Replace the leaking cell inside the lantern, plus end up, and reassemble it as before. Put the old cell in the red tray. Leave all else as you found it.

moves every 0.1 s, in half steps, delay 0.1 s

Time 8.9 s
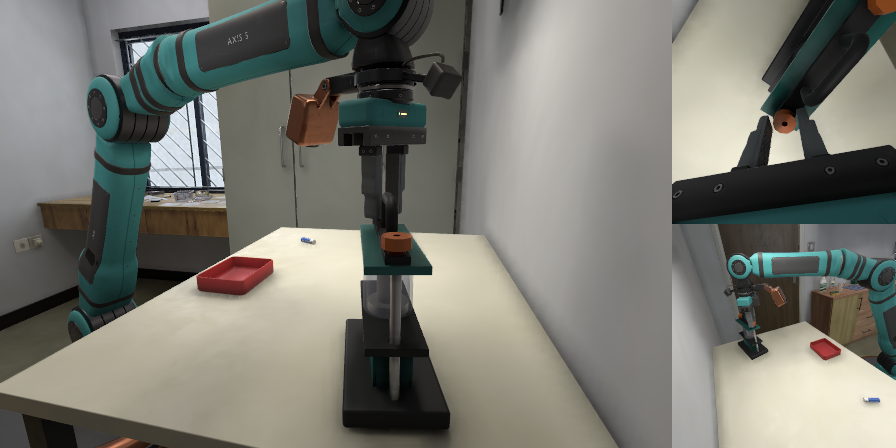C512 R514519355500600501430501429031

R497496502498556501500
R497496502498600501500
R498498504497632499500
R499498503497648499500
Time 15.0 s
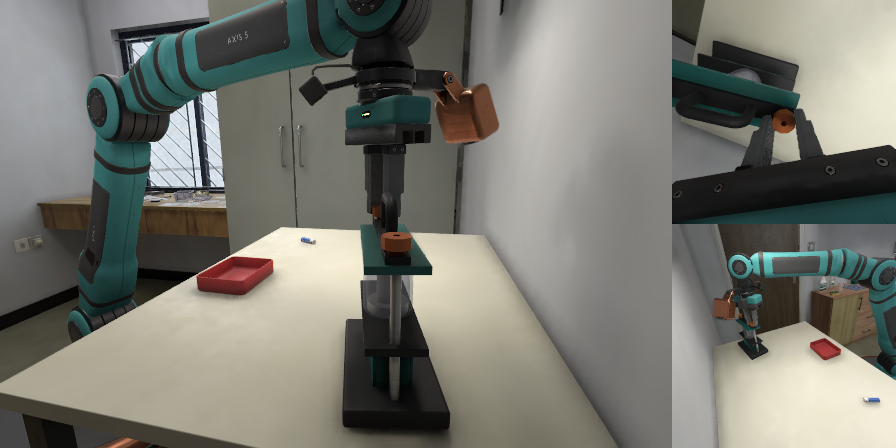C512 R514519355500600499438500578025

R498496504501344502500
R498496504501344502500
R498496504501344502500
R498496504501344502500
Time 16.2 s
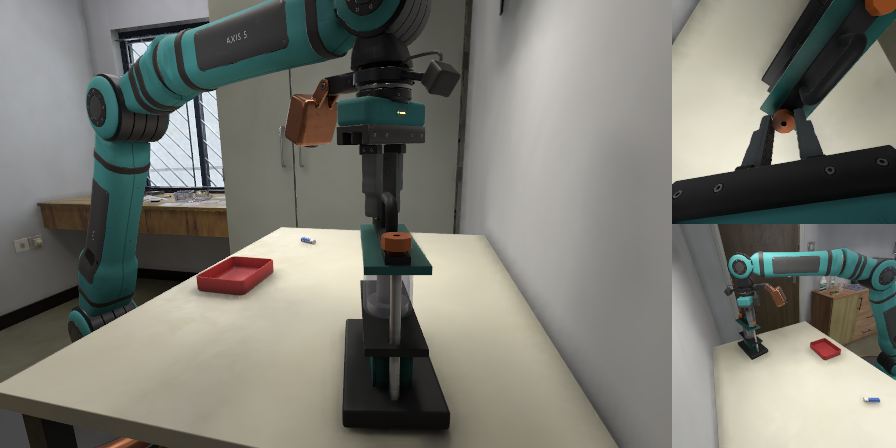C512 R514519355500600500430500428025

R499496503500500500510
R499496503500502500506
hold
R498498501
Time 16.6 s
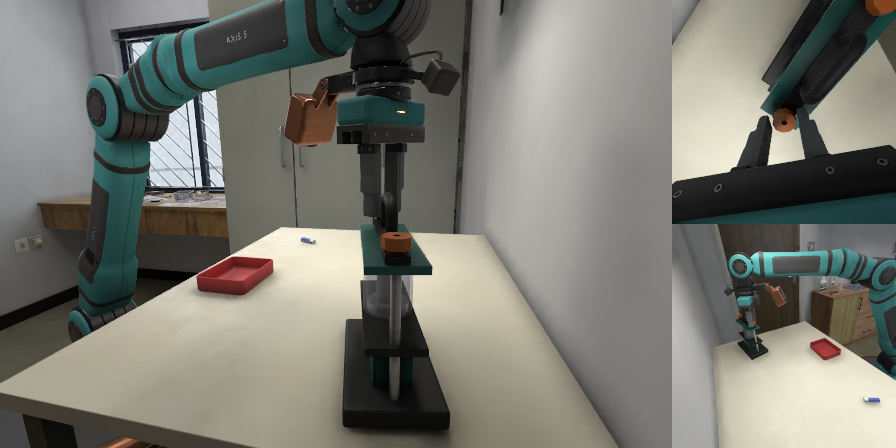C512 R514519355500600500430500428031

R498498501499514503500
R497498502498556501500
R499498503500600500500
R499498503500634500500
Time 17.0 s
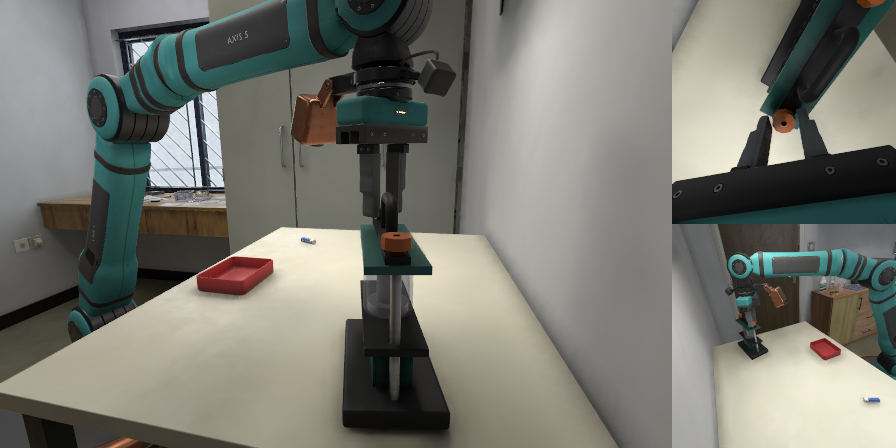C512 R514519355500600500416500445031

R498496501500648500500
R498496501500654500500
R498496501500656500500
R498496504499656498500
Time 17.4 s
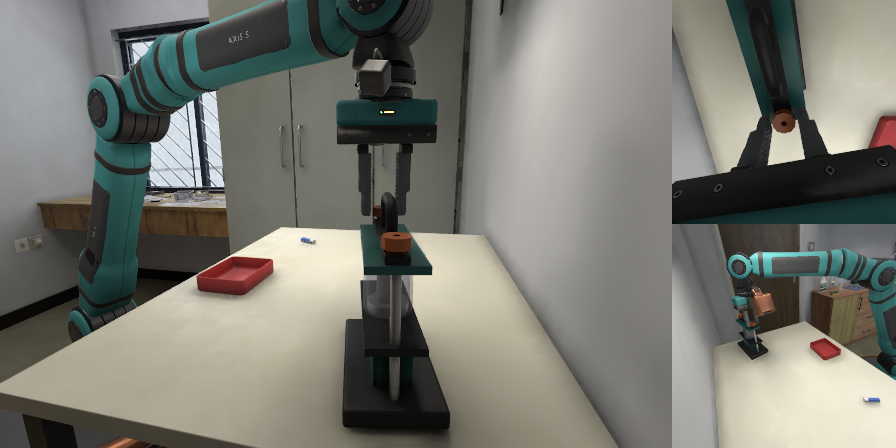C512 R514519355499600500403499522031

R498498504499656498500
R498498504497656499500
R499498503500656500500
R498498501500656500500
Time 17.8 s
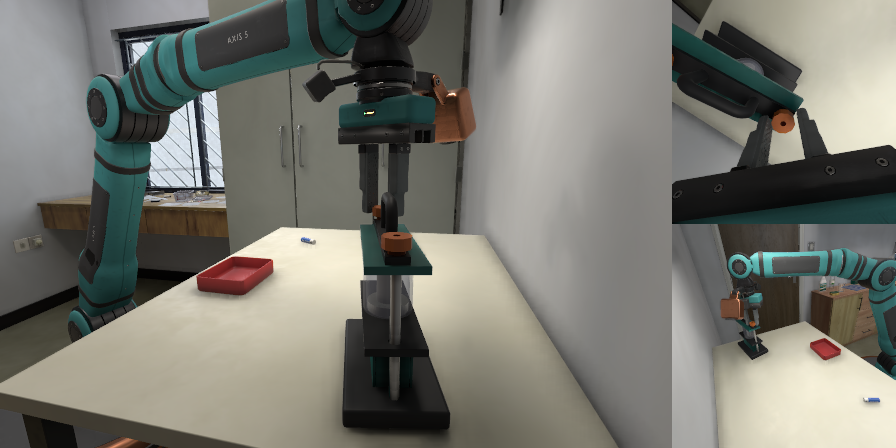C512 R514519355499600500443500582031

R498498501499656498500
R498496501497656499500
R499496503497656499500
R499496503498656501500
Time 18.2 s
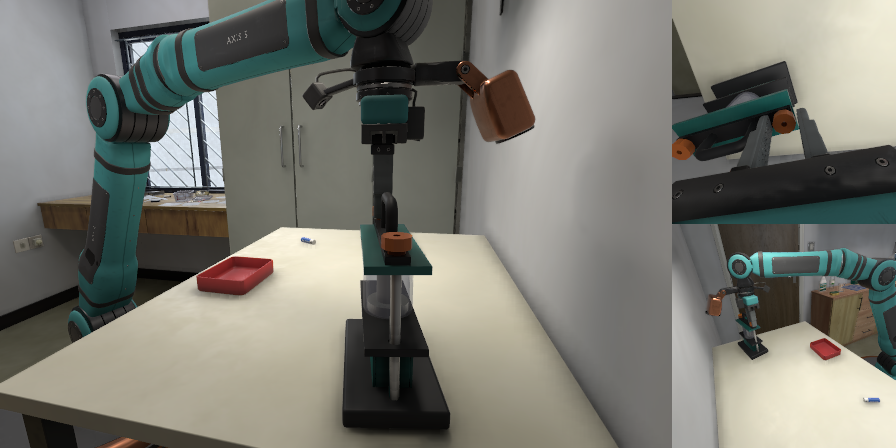C512 R514519355500600500532500595031

R499498503498656501500
R499498503498656501500
R499498503498656501500
R499496503498656501500
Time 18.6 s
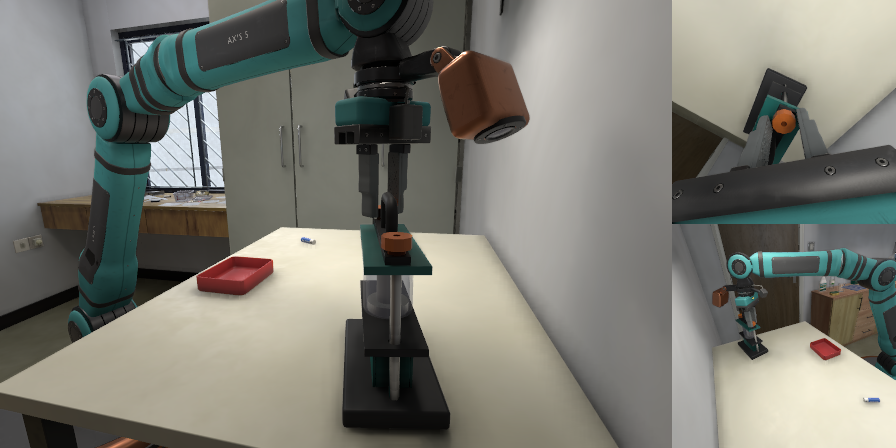C512 R514519355499600500592500539031

R498496501500656500500
R498496501498656501500
R497498502498656501500
R498498504498656501500
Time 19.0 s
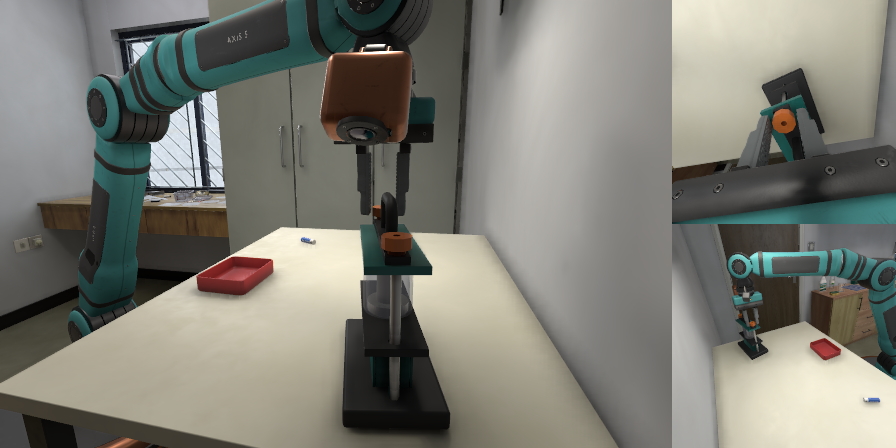C512 R514519355500600500595500468031

R499498503498656501500
R499496503500656500500
R499496503500656500500
R498496501500656500500
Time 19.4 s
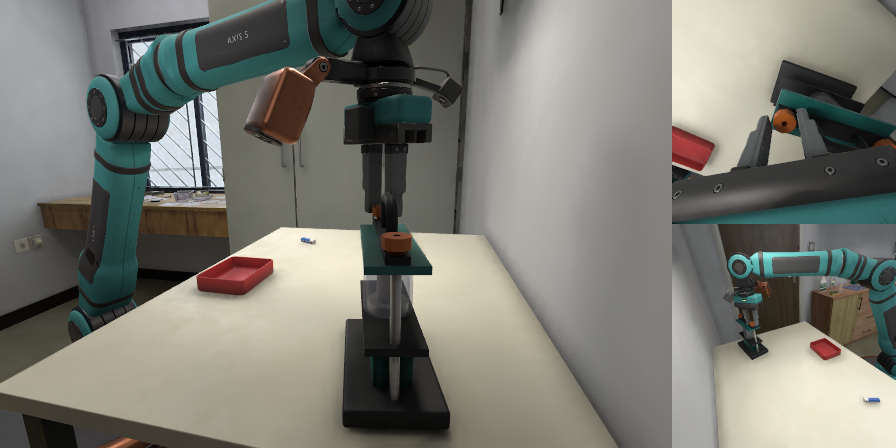C512 R514519355500600500529500404031

R498496501500642500500
R498498501500600500500
hold
hold
